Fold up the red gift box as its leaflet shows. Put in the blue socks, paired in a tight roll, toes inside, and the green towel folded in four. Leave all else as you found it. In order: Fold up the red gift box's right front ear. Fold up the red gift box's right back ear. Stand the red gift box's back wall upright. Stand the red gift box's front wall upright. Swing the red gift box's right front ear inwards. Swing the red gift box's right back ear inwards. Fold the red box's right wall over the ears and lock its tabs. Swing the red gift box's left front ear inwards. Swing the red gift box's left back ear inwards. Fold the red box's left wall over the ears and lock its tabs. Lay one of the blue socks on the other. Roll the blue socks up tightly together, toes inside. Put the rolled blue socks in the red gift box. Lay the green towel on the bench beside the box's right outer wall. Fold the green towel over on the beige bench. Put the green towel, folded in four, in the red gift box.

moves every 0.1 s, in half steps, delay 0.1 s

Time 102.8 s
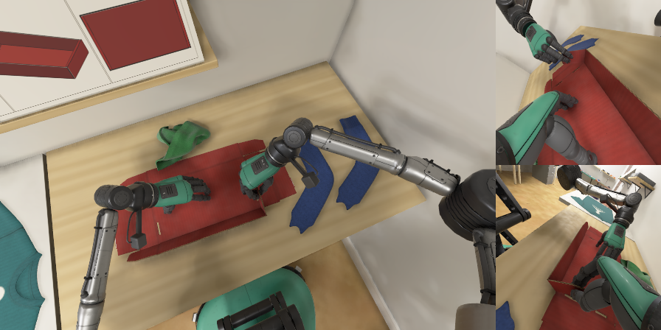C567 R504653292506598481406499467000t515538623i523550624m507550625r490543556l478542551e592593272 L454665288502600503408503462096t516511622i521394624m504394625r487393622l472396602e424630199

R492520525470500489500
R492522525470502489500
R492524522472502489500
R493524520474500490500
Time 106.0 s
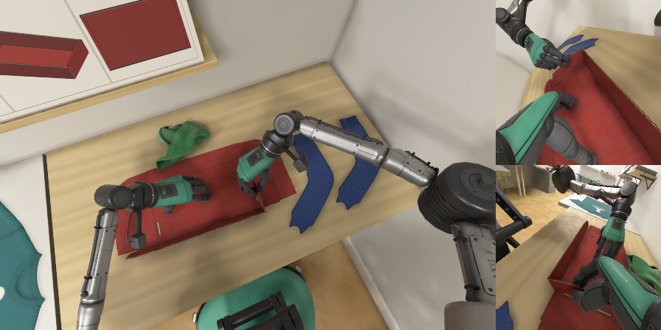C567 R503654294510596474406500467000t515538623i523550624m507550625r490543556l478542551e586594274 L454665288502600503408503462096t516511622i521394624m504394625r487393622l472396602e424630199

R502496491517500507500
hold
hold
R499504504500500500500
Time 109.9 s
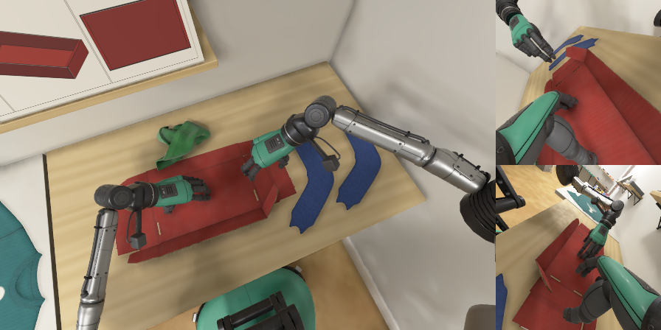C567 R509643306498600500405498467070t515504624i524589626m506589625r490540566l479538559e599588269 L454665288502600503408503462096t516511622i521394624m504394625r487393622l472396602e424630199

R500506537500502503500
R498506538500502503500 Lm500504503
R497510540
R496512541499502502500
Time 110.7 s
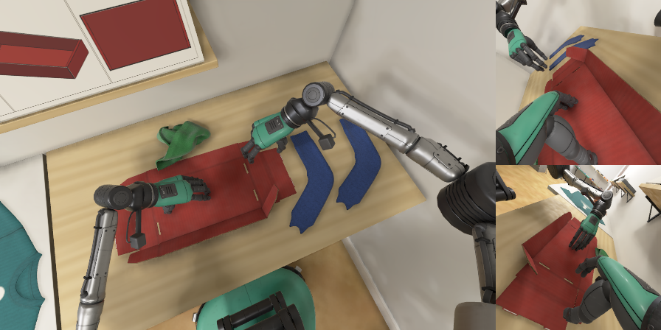C567 R509645319495600499405495469070t515504624i524589626m506589625r490540566l479538559e592589273 L454665288502600503408503462096t516511622i521394624m504394626r487393622l472396602e424630199

hold
R499502504 Lm499504501
hold
hold
R499504507
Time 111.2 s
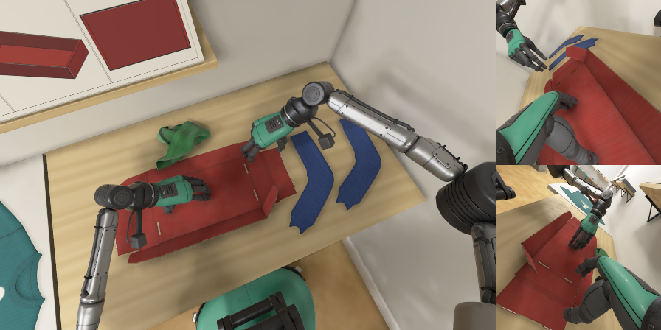C567 R509645319495600499405495469070t515504624i524589626m506589625r490540566l479538559e591590273 L454665288502600503408503462096t516511622i521394624m504394625r487393622l472396602e424630199

hold
R499502504499500502500
R497502503
Lm499504503
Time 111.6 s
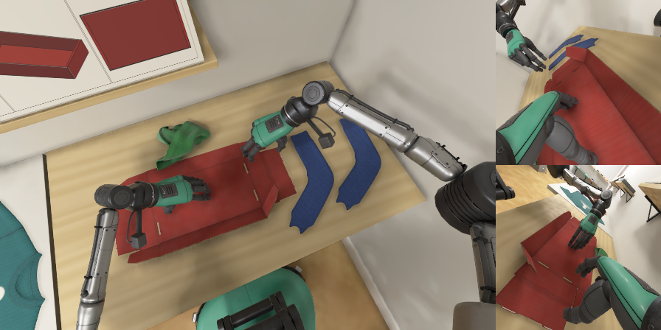C567 R509645319495600499405495469070t515504624i524589626m506589625r490540566l479538559e591590273 L454665288502600503408503462096t516511622i521394624m504394625r487393622l472396602e424630199

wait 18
Lm499504502
hold
hold
hold
hold
hold
hold
hold
hold
hold
Rt500498500i499503500m499493498
Rt500493500i496509500m499474488
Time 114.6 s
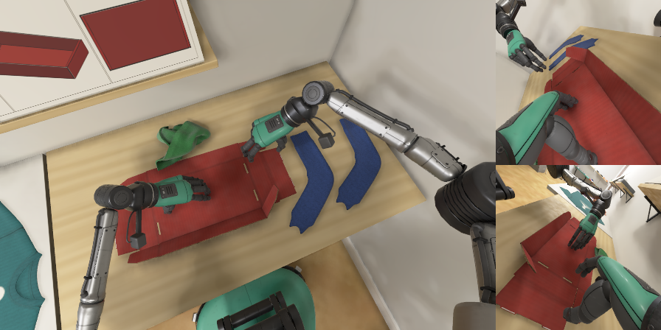C567 R509645319495600499405495469070t515504624i524589626m506589625r490540566l479538559e591590273 L454665288502600503408503462096t516511622i521394624m504394625r487393622l472396602e424630199

Rt500488500i494513499m499462470
Rt500487499i494513498m500465460
Rt500491498i495507498m501481466
Rt500496499m501493482
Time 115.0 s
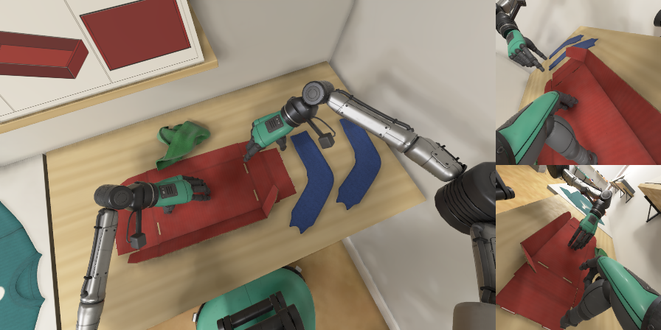C567 R509645319495600499405495469070t515490624i517605624m505547589r490540566l479538559e591590273 L454665288502600503408503462096t516511622i521394624m504394625r487393622l472396602e424630199

Rm501498493
Rm500500495
hold
hold
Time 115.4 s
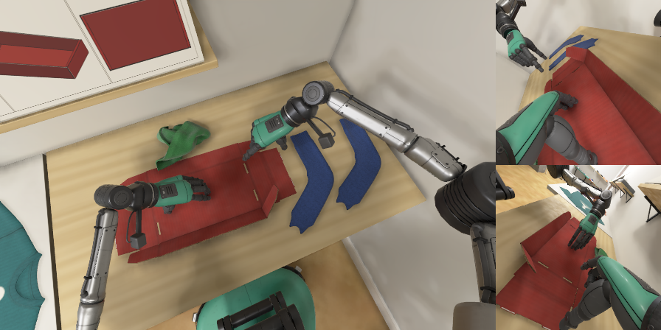C567 R509645319495600499405495469071t515488623i515605624m506544576r490540566l479538559e591590273 L454665288502600503408503462096t516511622i521394624m504394625r487393622l472396602e424630199

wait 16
Lm499503502
hold
hold
hold
hold
R499506510t500505501i500488502 Lt502497501
R498508517t500511501i500483498
R496514526t500512501i500484495
R495516530t500511499i500488488 Lt502497500
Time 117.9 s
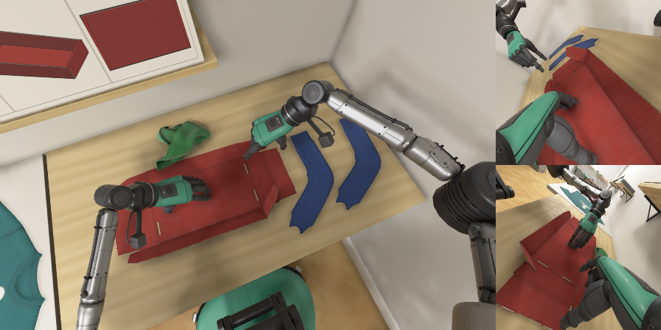C567 R509646321495600499405494469060t515493624i515594625m506544574r490540566l479538559e590590273 L454665288502600503408503462096t516511622i521394624m504394625r487393622l472396602e424630199

R496518531499502502500t500510493i501488485
R498518530t500512486i501489489
R498520527t501511484i501495495
R496522526t500510488i500498499
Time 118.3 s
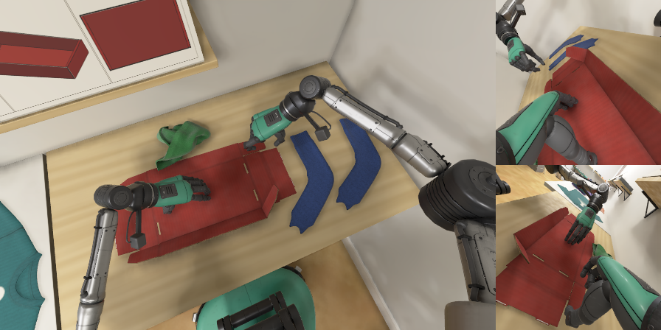C567 R508648326494600498405494470036t516509618i516576609m506544574r490540566l479538559e585592275 L453665288502600503408503462096t516511622i521394624m504393625r487393622l472396602e424630199

R498524527500500500500t499501500i500496499l500501500
R497524524499500502500t500506502i502489497m500500498r500501498l500501499
R499522523t501504499i500501500m501500500r500501500l500500501
R498522520t501509495i500497499m500500499r500500499l500500499 Lm500504502
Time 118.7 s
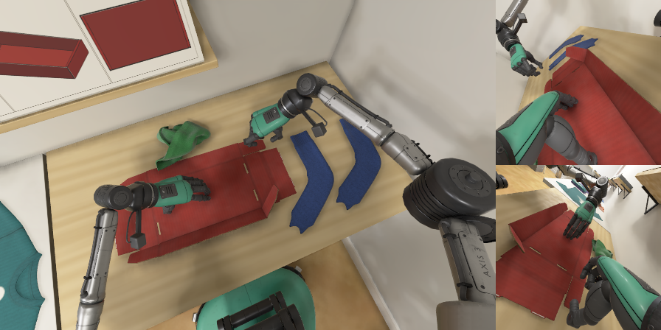C567 R508652331493600498405493470025t516517610i517570607m506544574r490540566l479539559e579594276 L453665288502600503408503462096t516511622i521394624m504393625r487393622l472396602e424630199

R498524520t501514492i501491496m500500497r500500497l500500497
R498526517500502500500t500499499i500502501m500500501r500500501l500500501
R500526516r500500502l500500502 Lm499505502
R498526514500500503500m500500502r500500502l500500502
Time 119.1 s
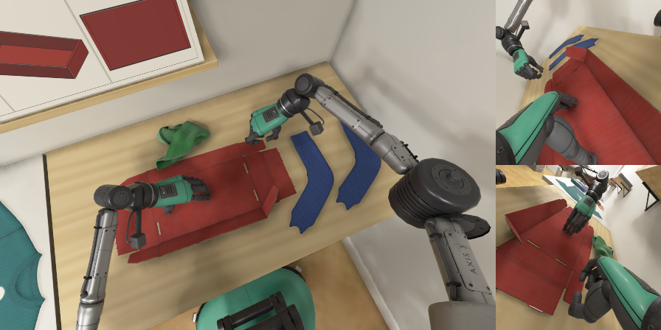C567 R508657334493600498405492471010t517529604i518564605m506544572r490540564l478539557e574596277 L453665288502600503408503462096t516511622i521394624m504393625r487393622l472396602e424630199

R499526513m500500501r500500501
R501526511l501500500
R501526511500502500500
R499528510
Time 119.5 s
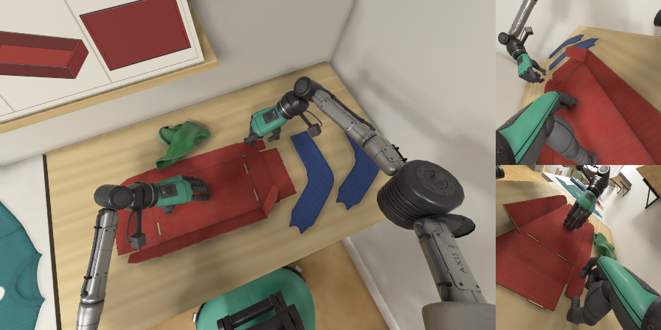C567 R508661336491600498405491471022t517521606i517572608m506544574r490540566l478539560e570598277 L453665288502600503408503462096t516511622i521394624m504393625r487393622l472396602e424630199

R499524507
R499518504
R500512503
hold
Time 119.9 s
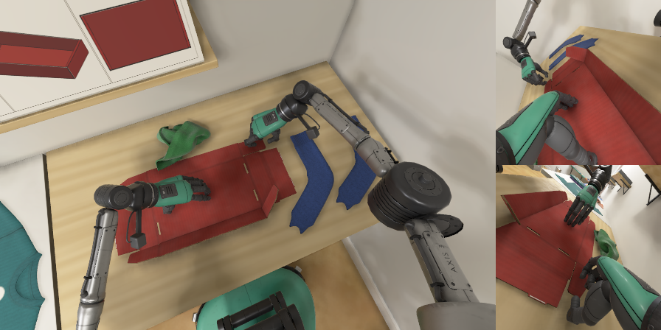C567 R508665337491600498405491471022t517521606i517572608m506544575r490540566l479539560e567599276 L453665288502600503408503462096t516511622i521394624m504393625r487393622l472396602e424630199

hold
hold
Lm499506503
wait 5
Lt501497501m499506502
hold
hold
hold
R497506503
R497508503
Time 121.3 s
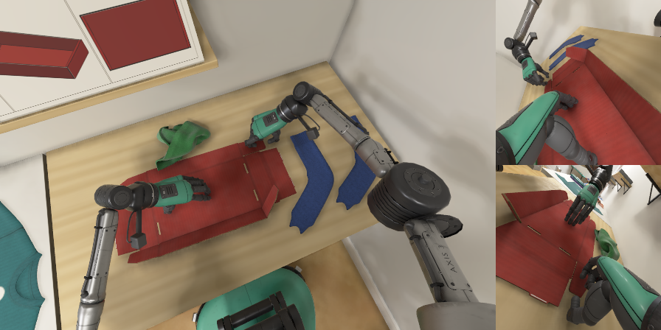C567 R508666337491600498405491471022t517521606i517572608m506544575r490540566l479539560e567600276 L454665288502600503408503462096t516511622i521394624m504394625r487393622l472396602e424630199

R497510503
R496510505
R496510505
R496510505
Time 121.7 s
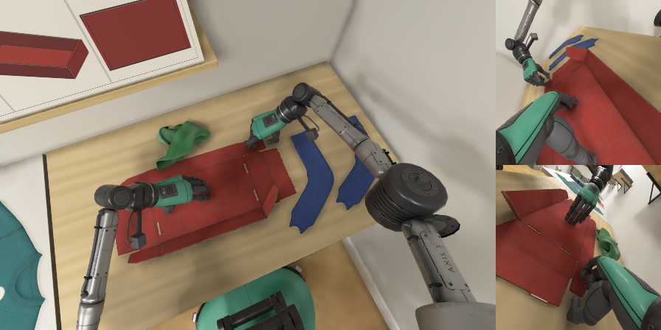C567 R508667337491600498405491471022t517521606i517572608m506544575r490540566l479539560e566600276 L454665288502600503408503462096t516511622i521394624m504394625r487393622l472396602e424630199

R499510504
R496508505 Lm500505503
hold
hold
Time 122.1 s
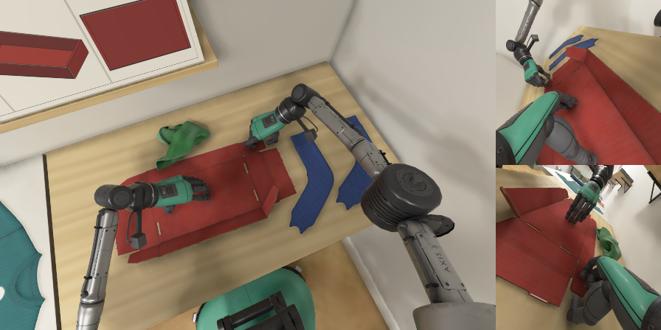C567 R507668338491600498405491471022t517521606i517572608m506544575r490540566l479539560e564601276 L454665288502600503408503462096t516511622i521394624m504394625r487393622l472396602e424630199

Lm500505502
hold
Ri499500500
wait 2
R496504502
R494504500
R492504501
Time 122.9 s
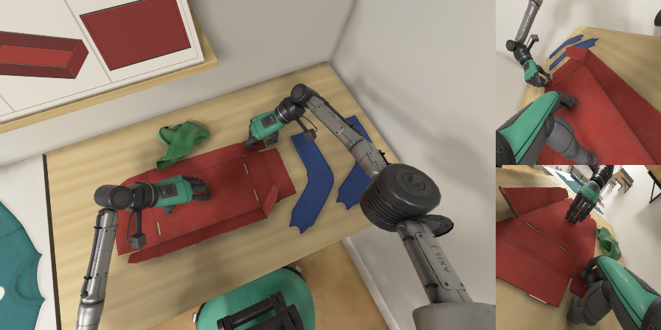C567 R507668337491600498405491471022t517521606i517572607m506544575r490540566l479539560e564601276 L454665288502600503408503462096t516511622i521394624m504394625r487393622l472396602e424630199

R492506501
R492506501t500501500
R493506499
R492506501
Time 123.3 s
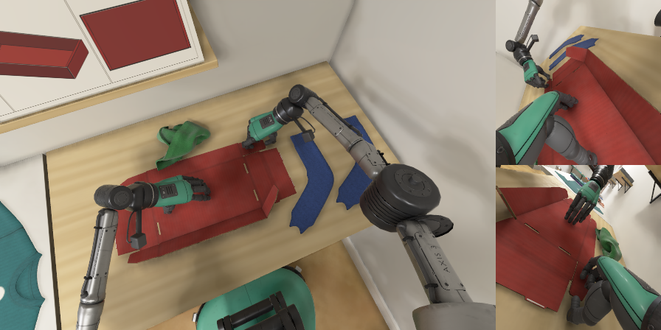C567 R506668337491600498405491471021t517521606i517572607m506544575r490540566l479539560e564601276 L454665288502600503408503461096t516511622i521394624m504394625r487393622l472396602e424630199

Ri499501501
hold
R494506500
hold
Rt500501500
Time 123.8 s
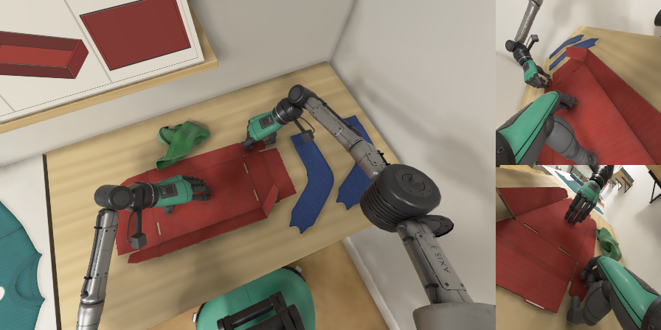C567 R505668337491600498405491472022t517521606i517572608m506544575r490540566l479539560e564601276 L454665288502600503408503461096t516511622i521394624m504394625r487393622l472396602e424630199

Lm499505502
Ri499502500
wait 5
Ri500499500
hold
hold
R494506500t501503500 Lm500505503
hold
hold
hold
Rt501504500
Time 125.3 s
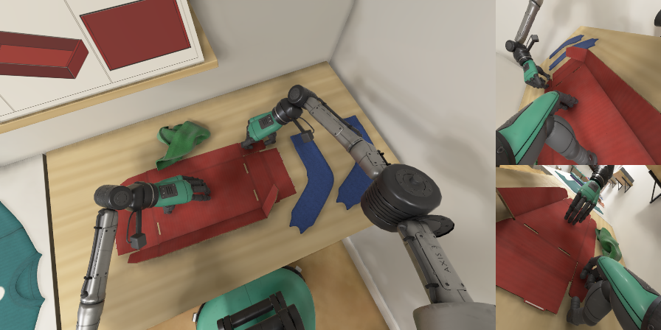C567 R505668337492600498405491472023t516520606i517573608m506544575r490540566l479539560e564601276 L454665288502600503408503461096t516511622i521394624m504394625r487393622l472396602e424630199

hold
Lm500504502
hold
Rt501505499
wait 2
R492506501t501505499
R490506499
R490504499t501506499
R490502499
hold
R490500499
R490498499t501507499e496494505
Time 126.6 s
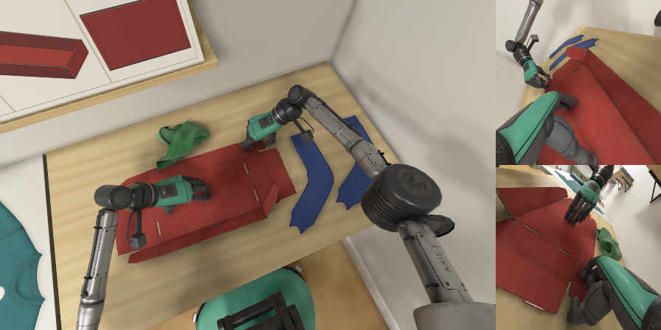C567 R505668337492600498404492472023t516520607i517573608m506544575r490540566l479539560e564601276 L454665288502600503408503461096t516511622i521394624m504394625r487393622l472396602e424630199

R490496499e499492504
R489494501t502508498e500492503 Lm499504501
R490492499 Lt500497500
R487488499
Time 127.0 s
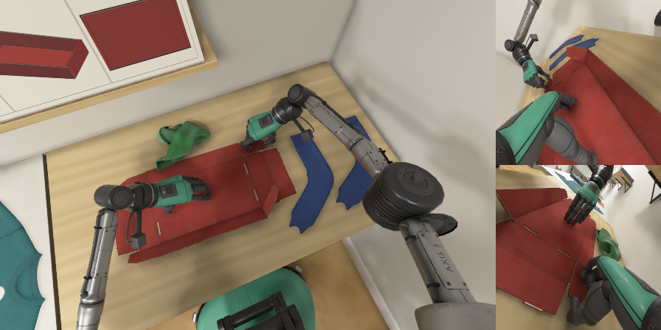C567 R505667337492600498404492472024t516519607i517573608m506544575r490540566l479539560e564599277 L454665288502600503408503461096t516511622i521394624m504394625r487393622l472396602e424630199

R487486499t501509497
R486484498
R486482498 Lm499504503
R483480498
